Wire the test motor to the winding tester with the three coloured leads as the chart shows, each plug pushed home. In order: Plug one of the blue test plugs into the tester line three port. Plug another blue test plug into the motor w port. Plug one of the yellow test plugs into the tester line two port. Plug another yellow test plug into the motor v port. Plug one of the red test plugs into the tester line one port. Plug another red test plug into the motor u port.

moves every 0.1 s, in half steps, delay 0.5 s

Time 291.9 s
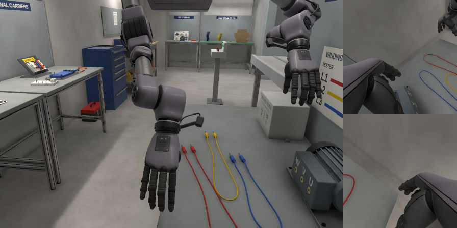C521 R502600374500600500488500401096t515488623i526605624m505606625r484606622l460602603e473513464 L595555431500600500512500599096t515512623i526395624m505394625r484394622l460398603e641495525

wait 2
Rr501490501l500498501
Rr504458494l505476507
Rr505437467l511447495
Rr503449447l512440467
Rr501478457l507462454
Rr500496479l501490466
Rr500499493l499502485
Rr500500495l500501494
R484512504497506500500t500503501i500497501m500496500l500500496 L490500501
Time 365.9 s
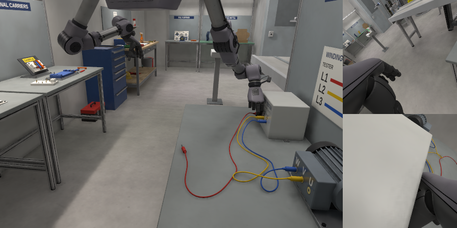C521 R620617560512598517489518402009t514537622i522561625m505561624r488543556l472540551e562523534 L447555629500600500450500414096t515512623i526395624m505394625r484394622l460398603e384527548

hold
hold
Rt503516494i499490496m500492497
Rt499500500i500499500m500499500
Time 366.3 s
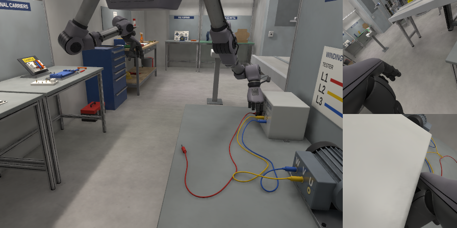C521 R619617560513598517490519402009t515537623i522561624m505561624r488543556l472540551e561525532 L448555629500600500449500414096t515512623i526395624m505394625r484394622l460398603e384527548

Rt500499500i500501500m500501500
R500500500
Rt500501500i500501500m500501500
R501498501t500500499i500501500m500501500
R497492500t500498500i500504500m500503500
R493484498t500497500i500503500m500503500
R485472495
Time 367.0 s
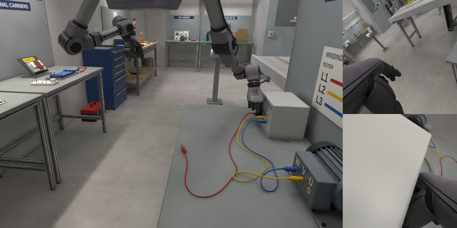C521 R619617559513598517490518402013t515534623i522561625m505561624r488543556l472540551e560526532 L448555629500600500450500414096t515512623i526395624m505394625r484394622l460398603e384527548

R478462491500498500500t500496500r500498505l500499504
R458466468499486499500t500497501r500499505l501498505
R436478442497472497500t500497501m500501501r500499505l501498506
R421494421494462497500i500501501r500499506l500499504
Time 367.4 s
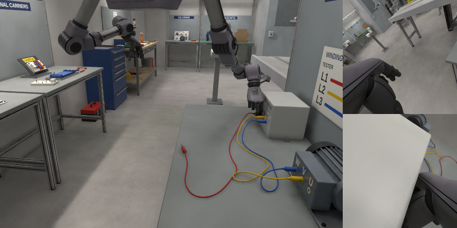C521 R619616560513598517490518402015t515533623i522564625m505563624r488543556l472540551e560526531 L448555629500600500450500414096t515512623i526395624m505394625r484394622l460398603e384527547

R420504414494456497500l500500503
R424510407496450496500
R425512402496446496500r500500502
R427514398494442494500r500500501
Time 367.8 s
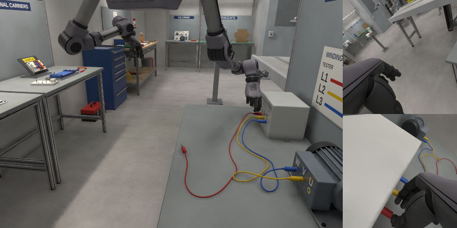C521 R615610558513598517492519402021t515530623i522566625m505566624r488541558l473539553e552534521 L448555629500600500450500414096t515512623i526395624m505394625r484394622l460398603e384527548

R428514400494440494500
R427512404494440494500
R423510408496442496500
R415512415496446496500
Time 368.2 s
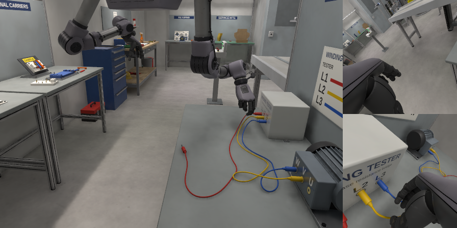C521 R598609539510598518525515404024t515527624i522567626m505567625r489540565l473538559e532542497 L448555629500600500449500414096t515512623i526395624m505394625r484394622l460398603e384527548

R410512418496446496500
R404510426496448496500
R400510427496448496500
R399512433497450497500
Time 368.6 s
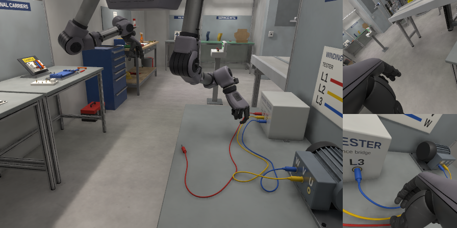C521 R582611518505598517563510423024t515527624i522567626m505567625r489540566l473538559e512538471 L448555628500600500449500414096t515512623i526395624m505394625r484394622l460398603e384527548

R397512436497452497500
R398510443499456496500
R399510450500460497500
R403512454499460499500
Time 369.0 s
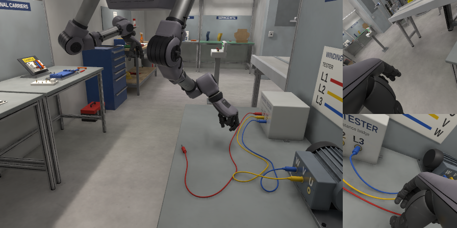C521 R563613501502599515588505453024t515527624i522567626m505567625r489540566l473538559e494524453 L448555629500600500449500414096t515512623i526395624m505394625r484394622l460398603e384527548

R412514457497460500500
R426516460499468501500
R441518465501478501500
R464514477501486501500
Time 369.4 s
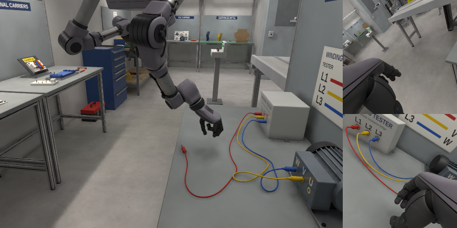C521 R544615489501599512598501483024t515527624i522567626m505567625r489540566l473538559e484509441 L448555628500600500450500414096t515512623i526395624m505394625r484394622l460398603e384527548

R480510485500492500500
R494506494500496500500
hold
hold
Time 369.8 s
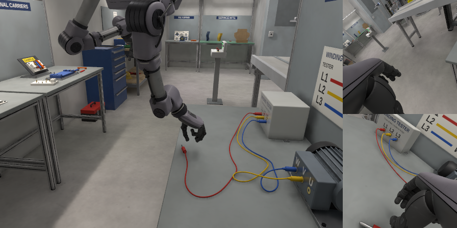C521 R525617480499600509599500512024t515527624i522567626m505567625r489540566l473538559e484501434 L448555629500600500450500414096t515512623i526395624m505394625r484394622l460398603e384527548

R500500500
R500502503
R500510511
R500520520503502500500
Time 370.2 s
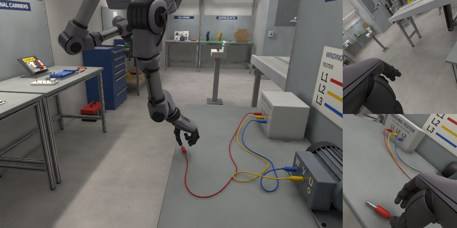C521 R517620475499600508598499521024t515527624i522567626m505567625r489540566l473538559e485500432 L448555629500600500450500414096t515512623i526395624m505394625r484394622l460398603e384527548

R498530521
R497536517
R498534513
R501526504
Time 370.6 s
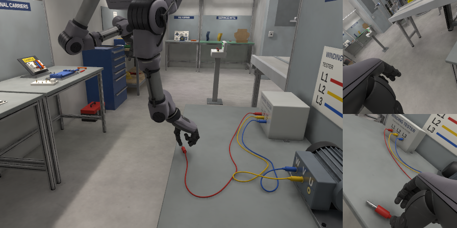C521 R517620475498600509598500521024t515527624i522567626m505567625r489540566l473538559e486500432 L448555628500600500450500414096t515512623i526395624m505394625r484394622l460398603e384527548

R501518499
R499512499
hold
hold
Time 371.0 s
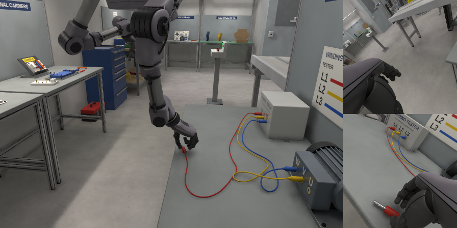C521 R517627480499599510598499520024t515527624i522567626m505567625r489540566l473538559e487506436 L448555629500600500450500414096t515512623i526395624m505394625r484394622l460398603e384527547

Rt500501500i500497499m500499500
Rt500504500i499494499m500496500
Rt500504500
Rt500504500i500496500m500496500
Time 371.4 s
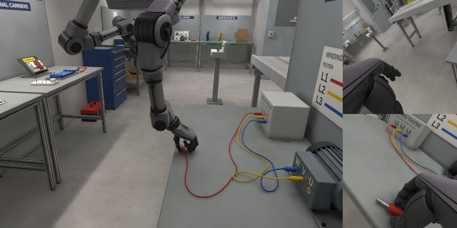C521 R517630480499599510598499520024t515527624i522567626m505566625r489540566l473538559e489509438 L448555628500600500450500414096t515512623i526395624m505394625r484394622l460398603e384527547

Rt500504500i500497500m500496500
Rt500504500i500496500
Rt500499500i500501500m500497501
Rt500507498i500497499m500499499
Rt502522492i499490496m500492496r500500498l500500498
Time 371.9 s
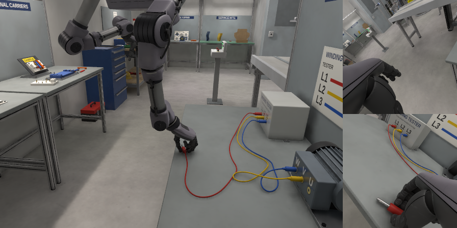C521 R517630480499600510598499520017t515530624i522562625m505563625r489540566l473538559e488510438 L448555629500600500450500414096t515512623i526395624m505394625r484394622l460398603e384527548

Rt504535483i499483493m500486492r500500497
Rt505537481i498480492m500483492l500500497
Rm500483491r500500497
Rt505535482i498480491r500500497l500500498
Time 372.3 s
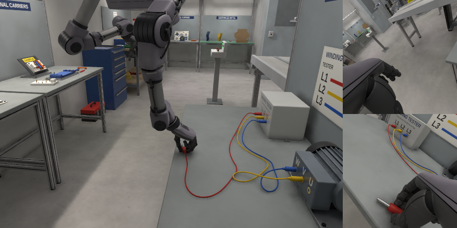C521 R517630480499600510598499520014t515531625i522560625m505560625r489540566l473538559e488509438 L448555629500600500450500414096t515512623i526395624m505394625r484394622l460398603e384527548

Rl500500498
Rr500500497l500500498
R501498499
R510482496500504500500r500501497l500501498
